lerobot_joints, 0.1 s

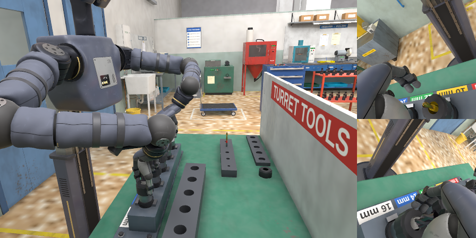R joints 55 64 -71 102 110 -86 -102, 382 -277 124, 0 1 -100, -69 72 1, 56, tips 15 11 124, 24 82 126, 7 83 125, -10 40 66, -22 39 59. L joints 80 24 -96 103 115 -73 -80, 347 8 162, 0 0 -100, 88 47 0, 62, tips 15 -8 124, 23 -85 125, 6 -86 125, -10 -40 66, -22 -39 59. Torso joints 812. Base. Camera 646 -811 494, -27 92 -29, 96 27 -4
{"right_j1.pos": 55.4, "right_j2.pos": 63.6, "right_j3.pos": -71.3, "right_j4.pos": 101.5, "right_j5.pos": 110.0, "right_j6.pos": -86.4, "right_j7.pos": -101.6, "right_grip.pos": 59, "right_thumb_x.pos": 14.9, "right_thumb_y.pos": 11.1, "right_thumb_z.pos": 124.5, "right_index_x.pos": 24.0, "right_index_y.pos": 82.4, "right_index_z.pos": 125.9, "right_middle_x.pos": 6.6, "right_middle_y.pos": 82.7, "right_middle_z.pos": 125.2, "right_ring_x.pos": -9.8, "right_ring_y.pos": 40.2, "right_ring_z.pos": 65.8, "right_little_x.pos": -21.5, "right_little_y.pos": 38.8, "right_little_z.pos": 59.4, "left_j1.pos": 79.6, "left_j2.pos": 24.4, "left_j3.pos": -96.1, "left_j4.pos": 103.2, "left_j5.pos": 114.9, "left_j6.pos": -72.6, "left_j7.pos": -80.1, "left_grip.pos": 65, "left_thumb_x.pos": 15.3, "left_thumb_y.pos": -8.2, "left_thumb_z.pos": 124.2, "left_index_x.pos": 23.4, "left_index_y.pos": -85.3, "left_index_z.pos": 124.9, "left_middle_x.pos": 6.2, "left_middle_y.pos": -85.6, "left_middle_z.pos": 124.9, "left_ring_x.pos": -9.8, "left_ring_y.pos": -39.9, "left_ring_z.pos": 65.8, "left_little_x.pos": -21.6, "left_little_y.pos": -39.3, "left_little_z.pos": 59.5, "t1.pos": 811.7, "forward.pos": 0.0, "left.pos": 0.0, "turn_left.pos": 0.0}

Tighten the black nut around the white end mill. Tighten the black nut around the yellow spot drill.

{"right_j1.pos": 60.4, "right_j2.pos": 56.6, "right_j3.pos": -76.0, "right_j4.pos": 99.3, "right_j5.pos": 104.8, "right_j6.pos": -99.7, "right_j7.pos": -118.3, "right_grip.pos": 59, "right_thumb_x.pos": 15.0, "right_thumb_y.pos": 11.2, "right_thumb_z.pos": 124.5, "right_index_x.pos": 24.0, "right_index_y.pos": 83.2, "right_index_z.pos": 125.9, "right_middle_x.pos": 6.6, "right_middle_y.pos": 82.6, "right_middle_z.pos": 125.2, "right_ring_x.pos": -9.8, "right_ring_y.pos": 40.2, "right_ring_z.pos": 66.0, "right_little_x.pos": -21.1, "right_little_y.pos": 39.1, "right_little_z.pos": 59.5, "left_j1.pos": 77.6, "left_j2.pos": 26.3, "left_j3.pos": -97.4, "left_j4.pos": 103.8, "left_j5.pos": 112.6, "left_j6.pos": -70.0, "left_j7.pos": -79.6, "left_grip.pos": 65, "left_thumb_x.pos": 15.4, "left_thumb_y.pos": -7.6, "left_thumb_z.pos": 124.2, "left_index_x.pos": 23.4, "left_index_y.pos": -85.1, "left_index_z.pos": 124.9, "left_middle_x.pos": 6.3, "left_middle_y.pos": -85.9, "left_middle_z.pos": 124.8, "left_ring_x.pos": -9.9, "left_ring_y.pos": -40.1, "left_ring_z.pos": 65.2, "left_little_x.pos": -21.3, "left_little_y.pos": -39.1, "left_little_z.pos": 59.2, "t1.pos": 811.4, "forward.pos": 0.0, "left.pos": 0.0, "turn_left.pos": 0.0}
